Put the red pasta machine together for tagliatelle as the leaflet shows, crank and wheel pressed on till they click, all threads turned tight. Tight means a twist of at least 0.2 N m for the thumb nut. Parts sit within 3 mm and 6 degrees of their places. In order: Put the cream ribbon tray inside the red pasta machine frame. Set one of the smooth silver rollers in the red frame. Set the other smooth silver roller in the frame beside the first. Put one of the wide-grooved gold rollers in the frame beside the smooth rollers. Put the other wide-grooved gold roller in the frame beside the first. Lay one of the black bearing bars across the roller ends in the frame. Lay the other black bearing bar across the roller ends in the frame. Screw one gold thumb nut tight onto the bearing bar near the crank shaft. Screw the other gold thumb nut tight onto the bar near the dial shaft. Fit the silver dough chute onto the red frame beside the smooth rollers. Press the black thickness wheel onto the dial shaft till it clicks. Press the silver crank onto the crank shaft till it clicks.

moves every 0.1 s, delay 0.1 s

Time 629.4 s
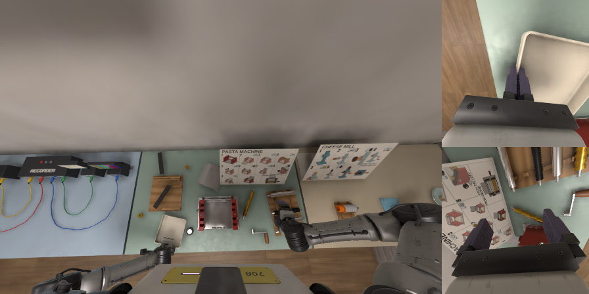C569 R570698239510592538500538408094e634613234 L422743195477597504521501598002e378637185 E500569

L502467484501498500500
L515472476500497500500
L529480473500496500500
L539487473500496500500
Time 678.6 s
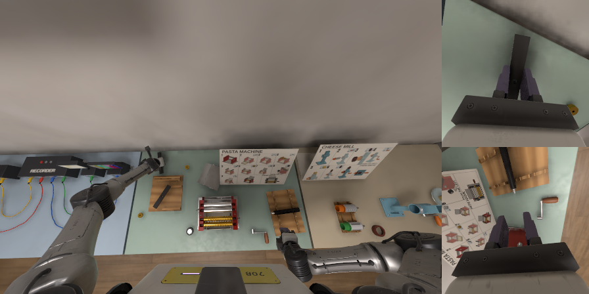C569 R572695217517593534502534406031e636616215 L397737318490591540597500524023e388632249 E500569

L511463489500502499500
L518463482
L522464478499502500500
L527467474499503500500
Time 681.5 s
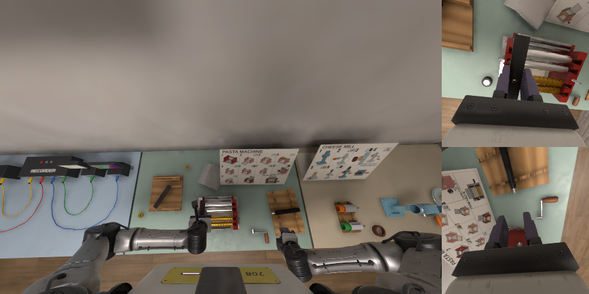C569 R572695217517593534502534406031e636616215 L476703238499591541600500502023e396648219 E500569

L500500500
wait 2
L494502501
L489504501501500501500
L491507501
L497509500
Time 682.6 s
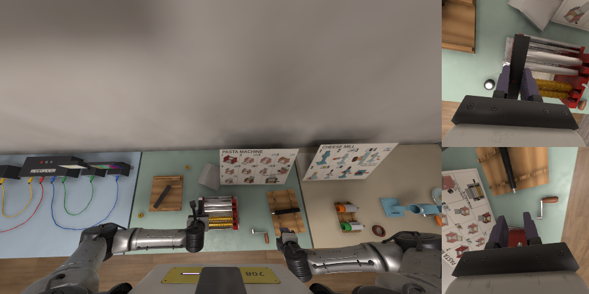C569 R572695217517593534502534406031e636616215 L473709238498591542600501502023e394647219 E500569

hold
hold
hold
L500505500
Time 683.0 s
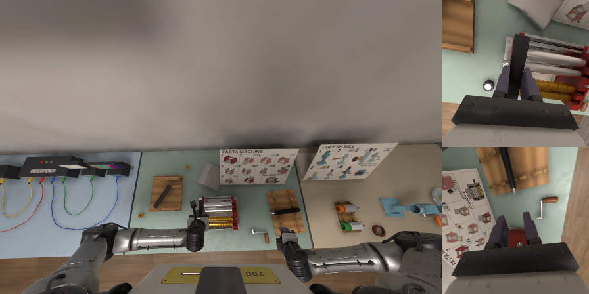C569 R572695217517593534502534406031e636616215 L473710238498591542600501502023e394647219 E500569

L500509500
L500511500
L500510500
L500506500
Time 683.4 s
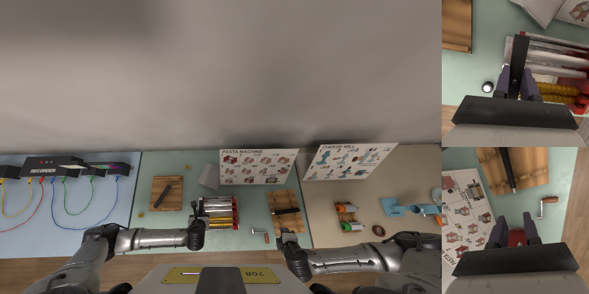C569 R572695217517593534502534406031e636616215 L473714238498591542600501502023e396648218 E500569

hold
hold
L500501500500500500513
hold
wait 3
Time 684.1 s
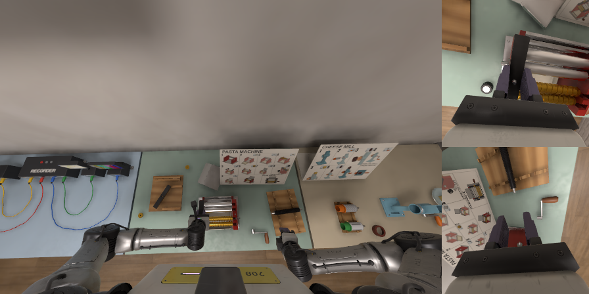C569 R572695217517593534502534406031e636616215 L473715238499591542600501502030e396648218 E500569

hold
hold
hold
R518500500498502496500 L500487494
R535500500497503493500 L498476490500501500510
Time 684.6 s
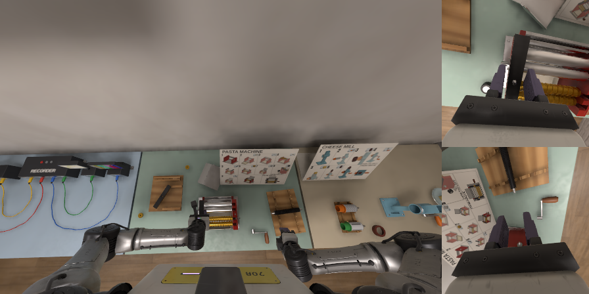C569 R572695217517593533502533406031e637615215 L473714238499591542600501502036e395648218 E500569

R538500500496503493500 L489478494500503500500
R530500501497503494500 L476485503499506500500
R516500501 L461493513499509500500
L453499518499510500500e458464514
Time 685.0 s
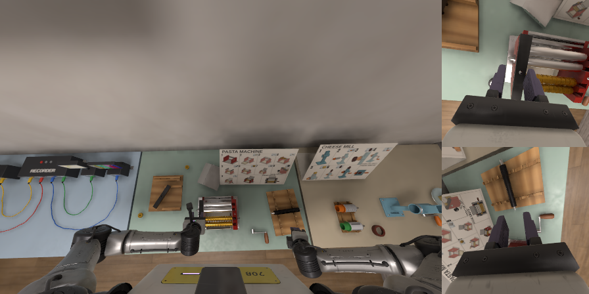C569 R587695217528592528501529404031e641607214 L466706237502591541600501495044e383640220 E500569

L450502520499511500500
L451504521499512500500
L451506520500512500500
L451506520500512499500
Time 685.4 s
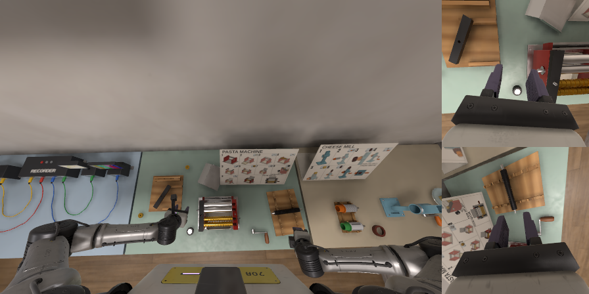C569 R587695217528592528501529404031e641607213 L444707246508592539598501478046e367623224 E500569

L451508520500512500500
L451511520500511500500
L454515519500511499500
L456518517500511499500
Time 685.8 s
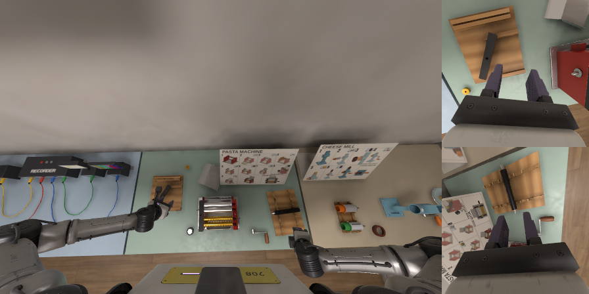C569 R587695217528592528501529404031e641607213 L420712256517591537591500459046e359610224 E500569

L466520514500510500500
L477519509500507500500
L489511505500504500500
L497503501500501500500
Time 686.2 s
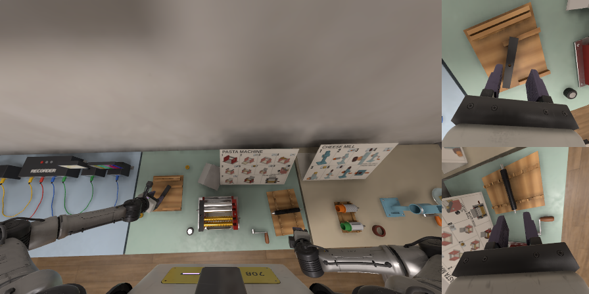C569 R587695217528592528501529404031e641607213 L409719261521591535586500449046e359609226 E500569

hold
hold
hold
hold
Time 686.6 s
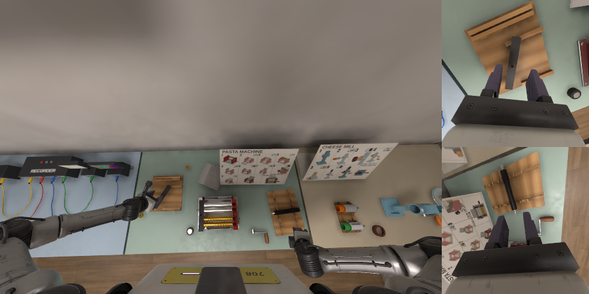C569 R587695217528592528501529404031e641607213 L409719261521591535586500449046e359609226 E500569

hold
L499515499
L497529498501500500500
L499531499
R500500500499500500500 L500527501
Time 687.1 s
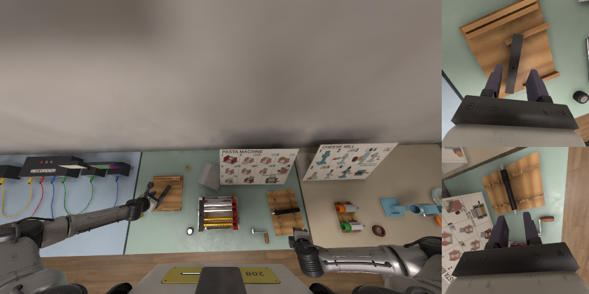C569 R587695217528592528501529404031e641607213 L408729260521591535586500449046e363616225 E500569

L501522504
L502519504
L503517506
L503515506
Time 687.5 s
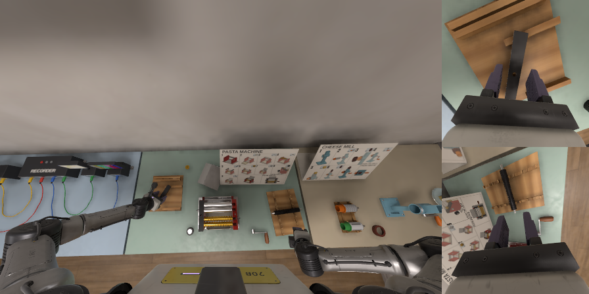C569 R587695217528592527501528404031e641607214 L409738262521591536586500449046e368623225 E500569

L502509504
hold
R500500500
L500500500500500501460
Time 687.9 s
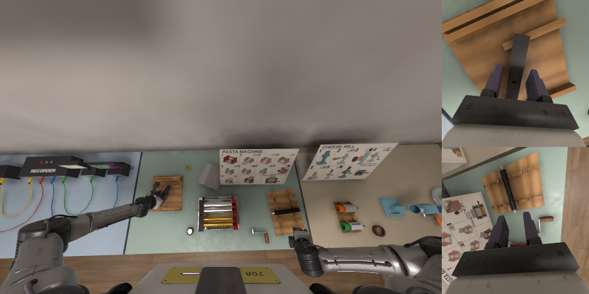C569 R587695217528592527501528404031e641607214 L410740263521591536586500449046e370625226 E500569

L500500500500500501460
L500500500500500500460
hold
L500500500500499500460
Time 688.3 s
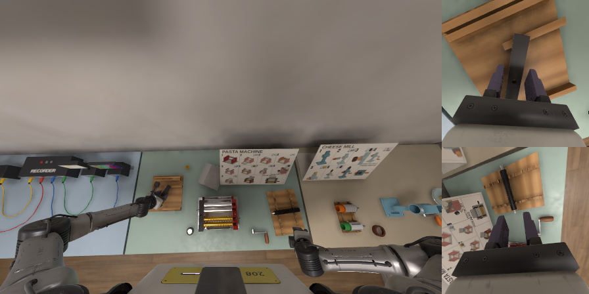C569 R587695217528592527501528404031e641607214 L410740263520591536586501449032e370625226 E500569

hold
hold
hold
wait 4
L500487500
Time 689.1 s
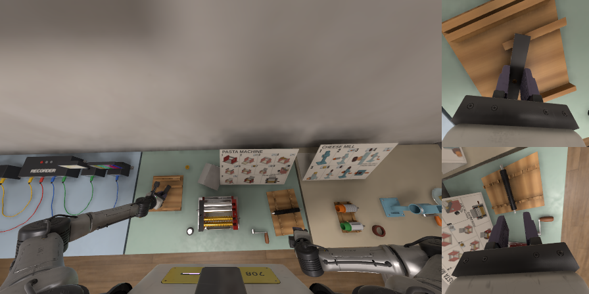C569 R587695217528592527501528404031e641607214 L410740263520591536587501450023e370625226 E500569

L501473500
L507465499500499500500
L517463496500496500500
L527463494500495500500
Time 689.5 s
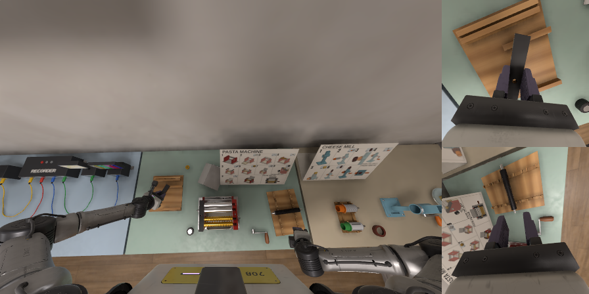C569 R587695217528592527501528404031e642607214 L414726262519591536588501452023e363616227 E500569

L533465493499494500500
L538469493499494499500
L541472492500494499500
L543476491500494500500
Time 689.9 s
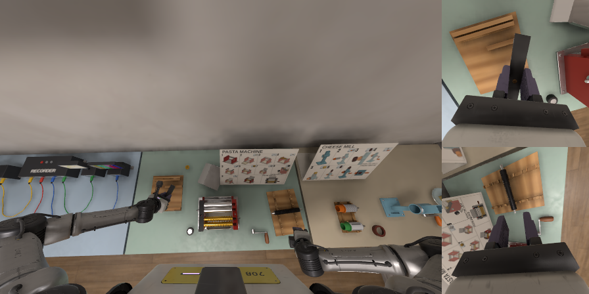C569 R587695217528592527501528404031e641607214 L429712259516591537592500461023e363615228 E500569

L545479490500494500500
L547481491500494500500
L547483491500494500500
L547486490500493500500
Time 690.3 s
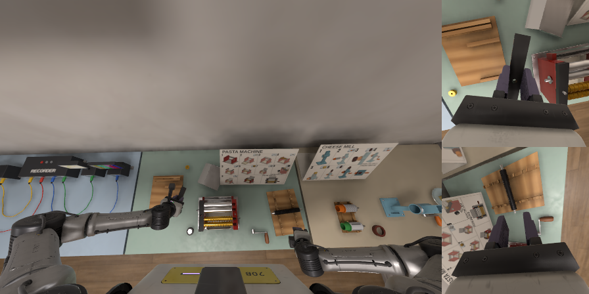C569 R587695217528592527501528404031e641607214 L449704254512592538595500469023e371625230 E500569

L548487490500493500500
L548489490500494500500
L548490490500494500500e541531507
L549493490500494500500
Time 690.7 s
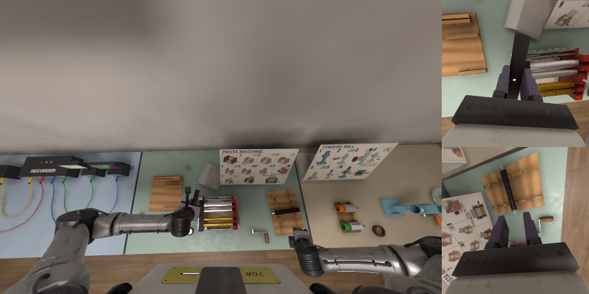C569 R587695217528592527501528404031e641607214 L473698249508592539598500480023e387639232 E500569

L549494490500494500500
L549496489500494500500
L549498489500494500500
L550500489500494499500
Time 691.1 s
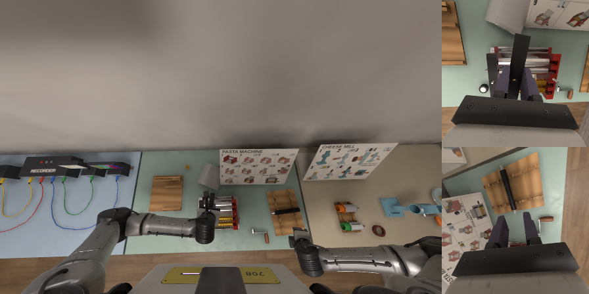C569 R587695217528592527501528404031e641607214 L492697245504592540599501488023e409651232 E500569

L549502490500494499500
L548507489500494500500
L546510490501494500500
L538513491501495500500
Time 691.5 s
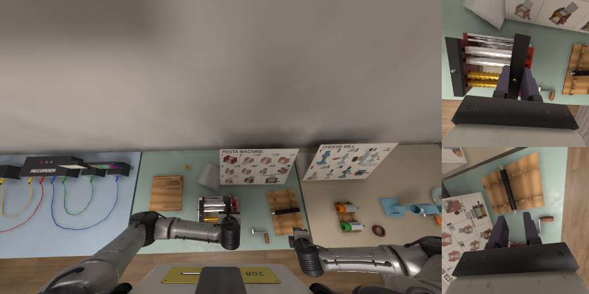C569 R587695217528592527501528404031e641607214 L513700240501591541600500498023e432657227 E500569

L528513494500496500500
L514508497
hold
L499500500
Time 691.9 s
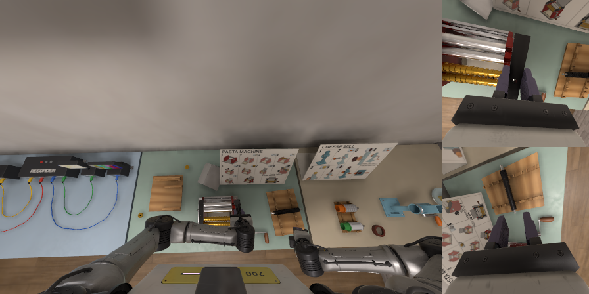C569 R587695217528592527501528404031e641607214 L521703238499591541600500502023e440658225 E500569

hold
hold
hold
hold
L494503501
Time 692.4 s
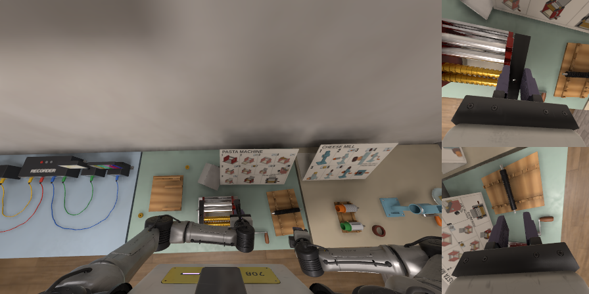C569 R587695217528592527501528404031e641607214 L521703238499591541600500501023e440658225 E500569

L489506502
L491508501
L497509500
L500509500499499501500
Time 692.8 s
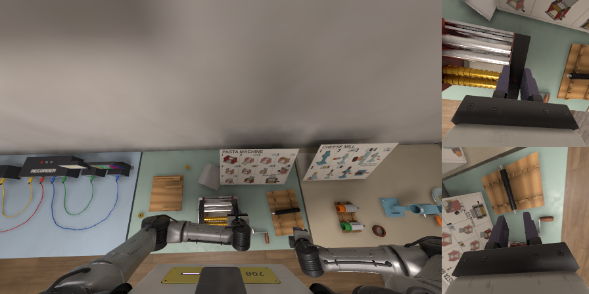C569 R587695217528592527501528404031e642607214 L518707239499591541600500501023e437658225 E500569

L500509500
L500508500500500500500
L499506500
L499504500
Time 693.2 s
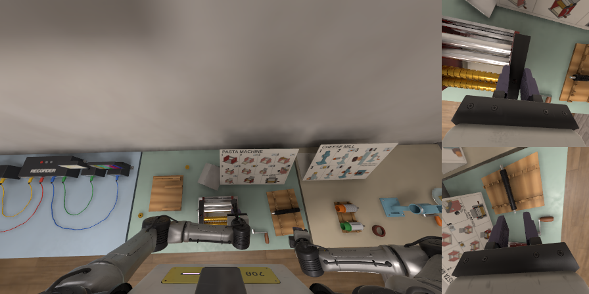C569 R587695217528592527501528404031e641607214 L518710239498592540600501502023e437658224 E500569

hold
hold
hold
L500504500
L500509500
